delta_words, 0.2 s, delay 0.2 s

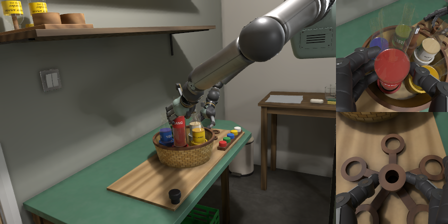R 155 515 1446, -39 68 -62, -84 0 54, 34, tips 0 -26 144, 23 82 144, 0 25 146, -23 89 140. L 16 323 1095, -24 60 76, 96 1 30, 47, tips 0 33 144, 23 -25 147, 0 -32 147, -23 -29 147. Camera 564, -2 26 96, 100 9 0

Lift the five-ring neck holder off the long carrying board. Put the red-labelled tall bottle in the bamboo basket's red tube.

R right 0 close 15t500531486i500500500m500453473r500501500 L down 53 near 1 tipaway 0 close 15t500468488i500520494m500519494r500519494
